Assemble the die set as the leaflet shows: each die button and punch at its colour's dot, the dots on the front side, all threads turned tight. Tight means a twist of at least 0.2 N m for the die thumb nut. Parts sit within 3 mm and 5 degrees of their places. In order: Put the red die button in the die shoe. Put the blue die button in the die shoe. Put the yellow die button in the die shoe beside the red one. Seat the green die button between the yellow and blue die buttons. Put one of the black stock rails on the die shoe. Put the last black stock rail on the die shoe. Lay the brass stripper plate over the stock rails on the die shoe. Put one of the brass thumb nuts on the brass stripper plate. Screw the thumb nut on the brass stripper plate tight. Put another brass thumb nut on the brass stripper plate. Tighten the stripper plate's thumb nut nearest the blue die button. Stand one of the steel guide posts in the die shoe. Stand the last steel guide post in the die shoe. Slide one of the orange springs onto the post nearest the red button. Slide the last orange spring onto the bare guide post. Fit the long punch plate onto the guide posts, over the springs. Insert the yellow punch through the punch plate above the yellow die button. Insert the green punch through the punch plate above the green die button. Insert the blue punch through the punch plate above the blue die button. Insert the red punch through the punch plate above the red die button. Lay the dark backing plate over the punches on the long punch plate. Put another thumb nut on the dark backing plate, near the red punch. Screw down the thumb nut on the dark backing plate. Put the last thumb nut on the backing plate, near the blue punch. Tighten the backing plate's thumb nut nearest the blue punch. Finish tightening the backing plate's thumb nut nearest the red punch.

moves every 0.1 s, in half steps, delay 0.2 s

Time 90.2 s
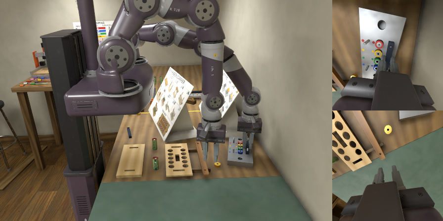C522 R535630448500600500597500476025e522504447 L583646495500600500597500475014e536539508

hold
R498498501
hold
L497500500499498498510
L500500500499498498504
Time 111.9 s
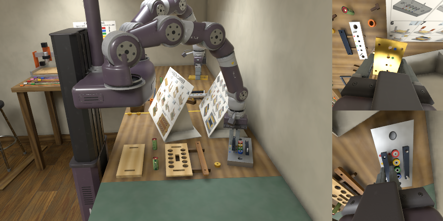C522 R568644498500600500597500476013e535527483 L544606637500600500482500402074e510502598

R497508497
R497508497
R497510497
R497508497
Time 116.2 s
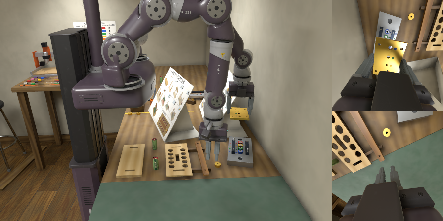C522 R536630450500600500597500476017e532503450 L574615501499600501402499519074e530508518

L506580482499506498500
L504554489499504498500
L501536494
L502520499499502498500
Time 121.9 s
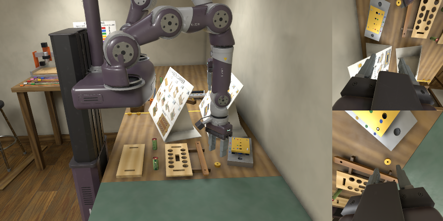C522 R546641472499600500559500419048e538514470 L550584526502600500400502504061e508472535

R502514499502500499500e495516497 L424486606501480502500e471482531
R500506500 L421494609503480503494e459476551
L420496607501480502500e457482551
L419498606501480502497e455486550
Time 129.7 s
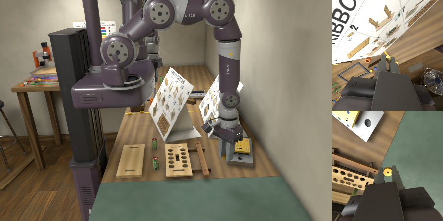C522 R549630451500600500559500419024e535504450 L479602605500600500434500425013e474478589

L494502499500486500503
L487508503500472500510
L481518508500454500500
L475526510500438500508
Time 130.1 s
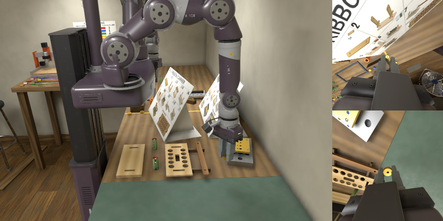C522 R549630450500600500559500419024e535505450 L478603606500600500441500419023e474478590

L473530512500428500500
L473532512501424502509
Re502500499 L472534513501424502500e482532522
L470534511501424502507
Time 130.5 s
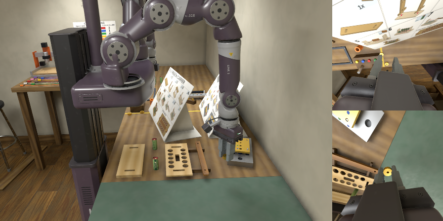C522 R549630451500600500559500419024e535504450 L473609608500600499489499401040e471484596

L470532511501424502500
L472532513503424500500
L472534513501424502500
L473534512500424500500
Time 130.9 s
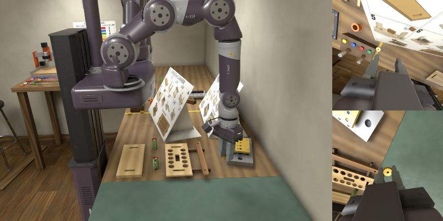C522 R549630450500600500559500419024e535504450 L467617612500600500544500410047e466492601

L473534512500424500500
L472534510501422502500
L472532510501424502500
L475532510501430502500
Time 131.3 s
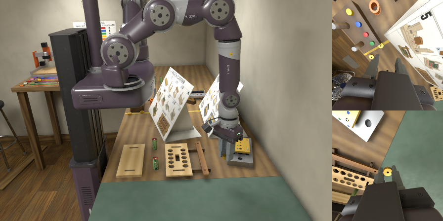C522 R549630451500600500559500419024e535504450 L462625615500600500586500449047e461499606

L476534509502440499500
L482532507502454499500
L487528503501468502500
L493526501501482502500
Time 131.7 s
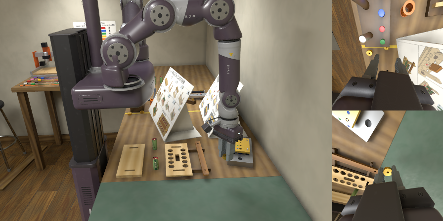C522 R549630451500600500559500419024e535504450 L457632617501600500599499488047e458505607

L496520501500490500500
L497510500e500518466
Re500500500 L499504498e502510465
Re500500500 Le502508462
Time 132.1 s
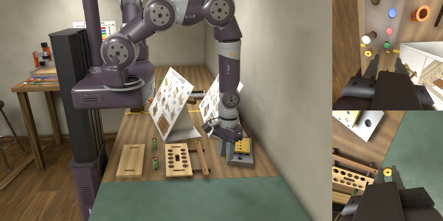C522 R549630451500600500559500419024e535504450 L456637618500600500600500502047e456511609

Re500500500 Le504510463
Re500500500 Le504510463
hold
hold
hold
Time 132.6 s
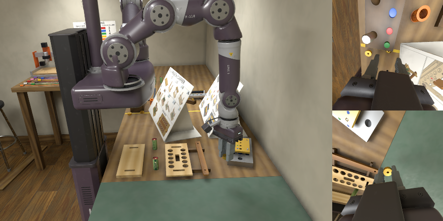C522 R549630451500600500559500419024e535504450 L456637618500600500600500502047e457511609

hold
hold
hold
L498500494510500500497
L500500490516500500500
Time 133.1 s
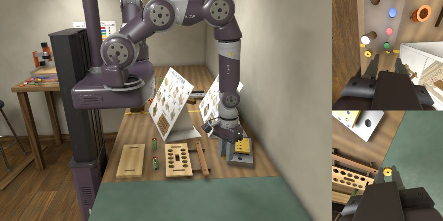C522 R549630451500600500559500419024e535504450 L456638618500600500600500502047e457512609

L501498489
L501498494504498499500
Le500504482
Le501504479
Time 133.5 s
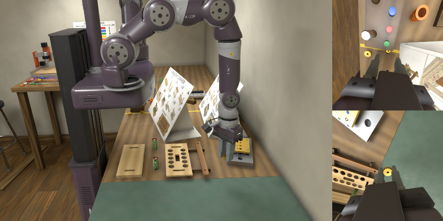C522 R549630450500600500559500419024e535504450 L457638616500600507600500502044e457513598

Le503508469
L502498496503500500494
L502500493511500501500
L493502488517500504500
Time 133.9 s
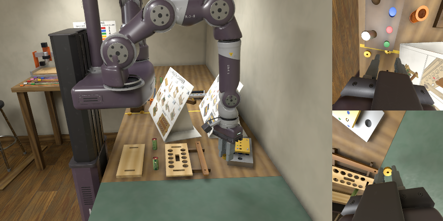C522 R549630451500600500559500419024e535504450 L457638617500600508600499502038e458513596

L494502487520500502500
L504504489523500497500
L511508494527502496500
L505520496522500498500e497522518
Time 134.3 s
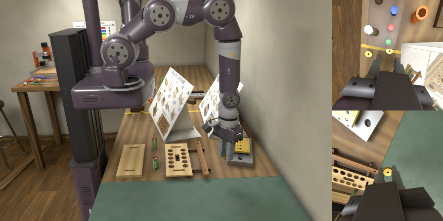C522 R549630450500600500559500419024e535504450 L456639614499598522600501502038e458515589

L499530498e497532531
L500530503
L499524506
L498516504e498518517
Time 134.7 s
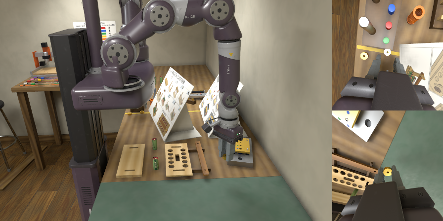C522 R549630450500600500559500419024e535505450 L457644614500595531600500502038e457519592

L498510501e498512520
L498506501e497508515
hold
hold
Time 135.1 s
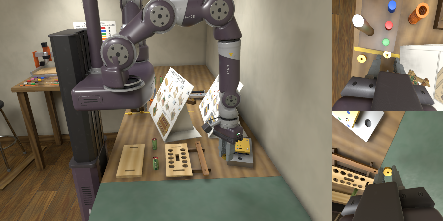C522 R549630450500600500559500419024e535505450 L457648616500595531600500502038e457524597

hold
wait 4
L497502500
L498506501
L497508503
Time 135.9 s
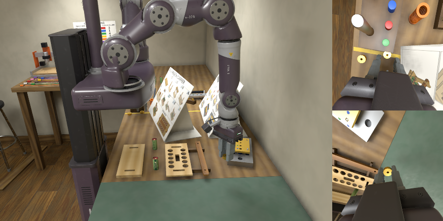C522 R549630450500600500559500419024e535505450 L457648616500595531600500502038e457524597

L497508503
L498508501
L498508504
L498508504
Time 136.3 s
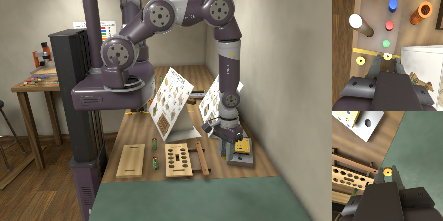C522 R549630450500600500559500419024e535505450 L457650617500595531600500502038e457526597

L498506501
L498502501
hold
L499502498
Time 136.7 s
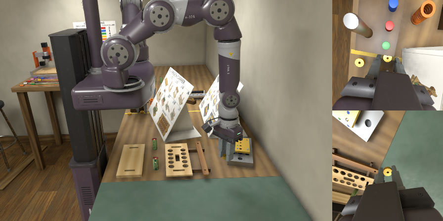C522 R549630451500600500559500419024e535505450 L457652617500595531600500502038e457528598

hold
L499502498
L499502498
L499502498
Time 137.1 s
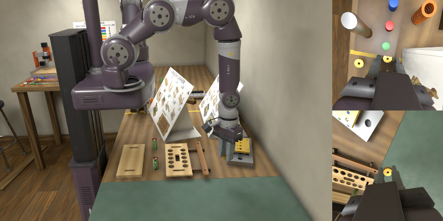C522 R549630450500600500559500419024e535505450 L457652618500595531600500502038e457529598

hold
L499500498
L499502498
L499502498
L499498498
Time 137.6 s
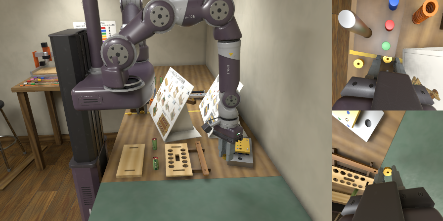C522 R549630450500600500559500419024e535505450 L457653618500595531600500502038e457529598

hold
hold
hold
hold
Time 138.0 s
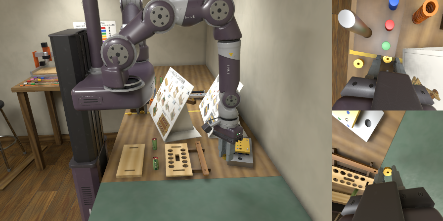C522 R549630450500600500559500419024e535505450 L457653618500595531600500502038e457529598

hold
L497498500
L497498500501502502475
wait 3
L499496498
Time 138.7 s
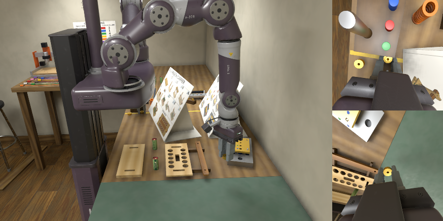C522 R549630451500600500559500419024e535505450 L457653618499595531600500501024e457529598

L499490498
L499484496
L500472490
Re498500501 L499462486e497464505
L499450483
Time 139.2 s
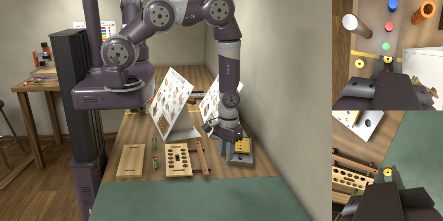C522 R549630451500600500559500419024e535505450 L457651617499595531600500501024e457526597

L498442481
L499450483
L500464487
L499480493
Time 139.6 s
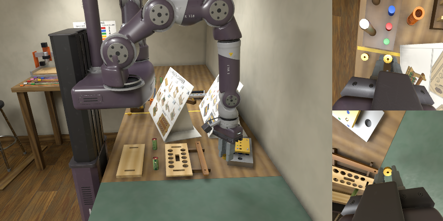C522 R549630451500600500559500419024e535505450 L457640614499595531600500501024e457515596

hold
hold
hold
R507498518500494500500
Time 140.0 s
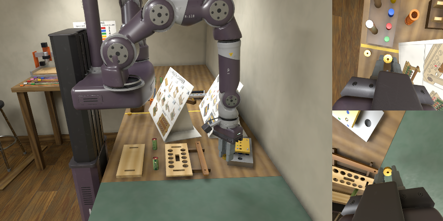C522 R549630450500600500559500419024e535505450 L457637613499595531600500501024e457513596

R515498540500486500500
R525498568500476500500
R531498591500468500500
R539498608502464499500
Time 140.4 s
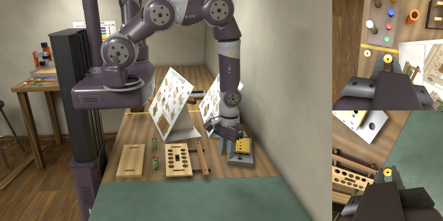C522 R551630456500600500565500424024e535505457 L457637613499595531600500501024e457513596

R540498615503462500500
R543498618503460500500
R543498615502460499500
R539500608502462499500
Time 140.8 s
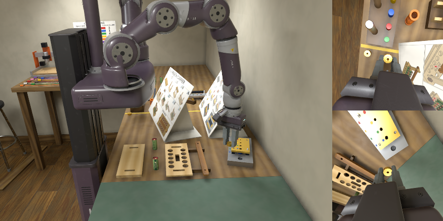C522 R560630479499600499583500444024e534509474 L457637613499595531600501501024e457513596

R536504600503464500500
R529516580503472500500
R519526554503480497500
R510530531503488497500
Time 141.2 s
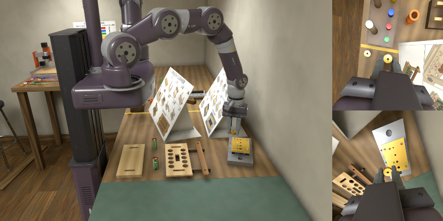C522 R568631502499600499595500468024e533518485 L457637613499595531600500501024e457513596

R506526513
R501518504502498499500
R498512501
hold
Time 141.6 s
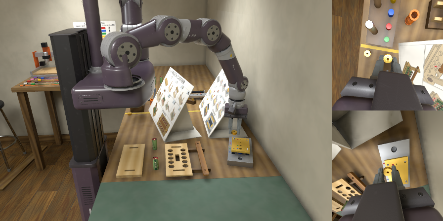C522 R571637508500600500597500475024e533525488 L457637613499595531600500501024e457513595

hold
hold
hold
hold
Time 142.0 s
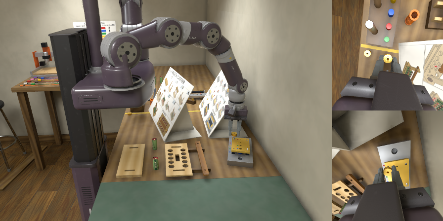C522 R571638508500600500597500475024e533526488 L457637613499595531600500501024e457513596

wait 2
R500500497
R502506496501500502500
R502508496
R500510497
R497510497
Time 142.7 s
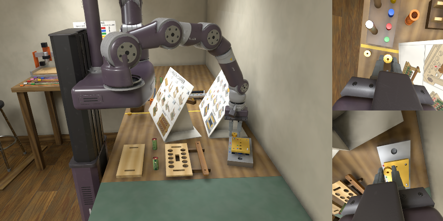C522 R571640508499600501597501475024e533528487 L457637613499595531600500501024e457513596

R496508498
R499498498
hold
R499498498
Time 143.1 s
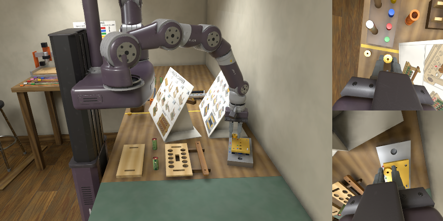C522 R571640508500600501597501475024e533529487 L457637613499595531600500501024e457513596

hold
hold
hold
hold
hold
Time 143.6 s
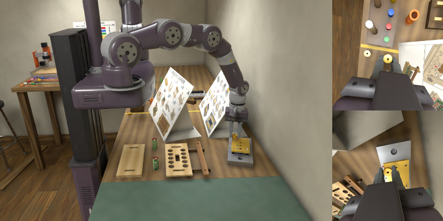C522 R571641508499600501597501475024e533529487 L457637613499595531600501501024e457513596

hold
R499496498
R497494497
R497492497
R497494500
R497500500
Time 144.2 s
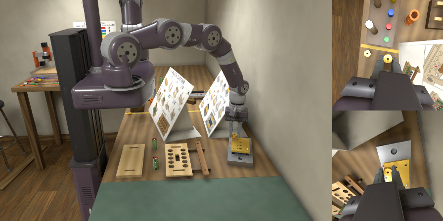C522 R571640508499600501597501475024e533528487 L457637613499595531600500501024e457513596

R497506500
R497510497500500497500
R499510498
hold
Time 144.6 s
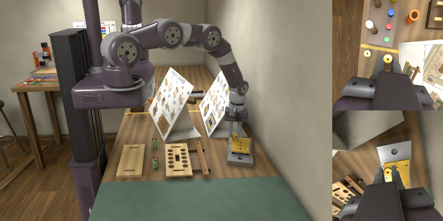C522 R571641508500600501597500475024e533529488 L457637613499595531600500501024e457513596

R497502497
hold
hold
R499498498
hold
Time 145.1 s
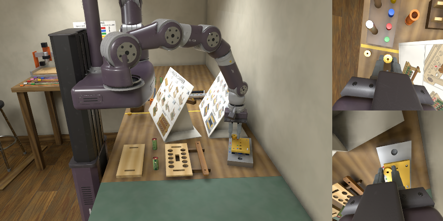C522 R571641508501600501597500475024e533529488 L457637613499595531600500501024e457513596

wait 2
R499500498501546502506
R497502497501590502500
R497502497501608502500
R497502497501608502500
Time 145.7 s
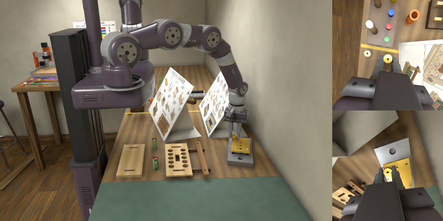C522 R571641508500600501584500445024e533529488 L457637613499595531600500501024e457513596

R499502498500610503500
R499502498500612503500
R499502498501612502500
R499502498500610500500
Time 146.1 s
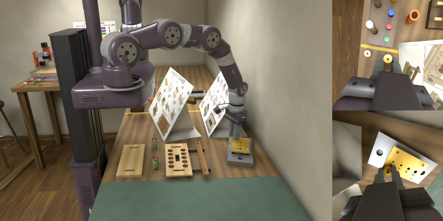C522 R571642508500600500518500402024e533530488 L457637613499595531600500501024e457513596

R499502498500610500500
R499502498501602502510
R497500497503564500507
R500496497502516499500
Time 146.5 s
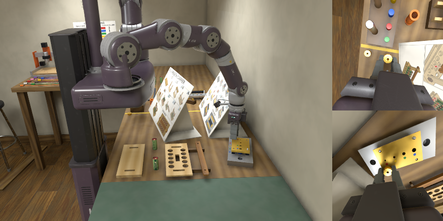C522 R571642508500600500442500418034e533530488 L457637613499595531600500501024e457513596

R500494497500456500500
R499496498500408500500
R499498498500386497500
R499498498500382497500
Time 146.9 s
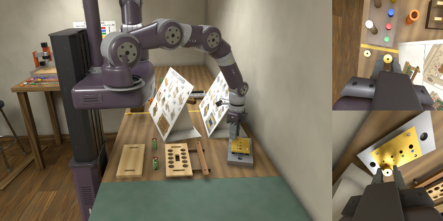C522 R571641508500600501453500412031e533529488 L457637613499595531600500501024e457513596

R497498497499382498500
R497498497500382500500
R499498498500382500500
R499500498499384498500
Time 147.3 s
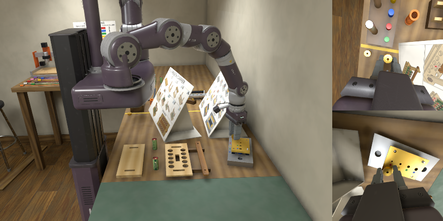C522 R571641508500600501548501412031e533529487 L457637613499595531600500501024e457513596

R496500498500384497500
R496498498502382499500
R499496498499382498500
R499498498499382498500
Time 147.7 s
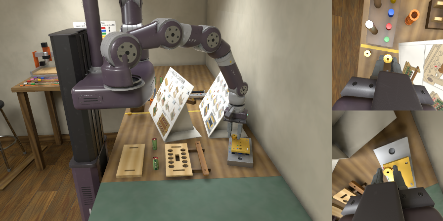C522 R571641508500600501598500480031e533529487 L457637613499595531600500501024e457513596

R499498498500382497500
R499498498502384499500
R499498498500384500500
R497500497499384498500
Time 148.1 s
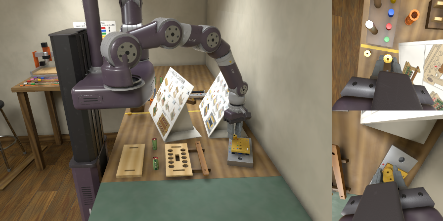C522 R571641508500600501578499562031e533529487 L457637613499595531600500501024e457513596

R497498497500382497500
R499498498502390499500
R500498497502432499500
R499498498500474500500
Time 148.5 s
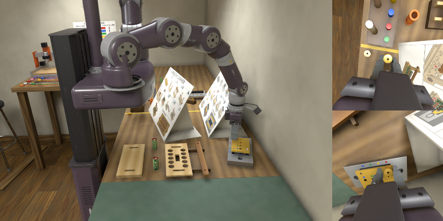C522 R571641508500600501514499599031e533530487 L457637613499595531600500501024e457513596

hold
R499498498
R497498497502508499489
R497498497500550500500
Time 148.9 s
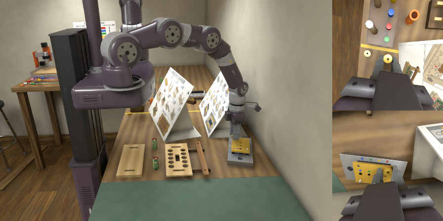C522 R571641508500600501493499600031e533530487 L457637613499595531600500501024e457513596

R497498497500594500500
R497498497500614500500
R497498497501616502500
R497498497500618503500
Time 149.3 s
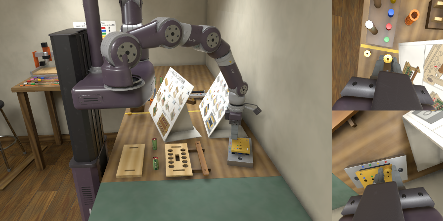C522 R571641508501600501548499588024e532529487 L457637613499595531600501501024e457513596

R497498497500618503500
R497498497501618502500
R497498497501616502500
R497498497500618503500
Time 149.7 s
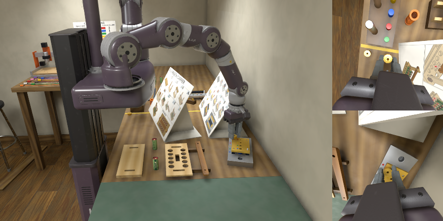C522 R571641508500600501598499520024e532529487 L457637613499595531600500501024e457513596

R497498497500618503500
R497498497500616503500
R497498497501618502500
R497498497501616502500
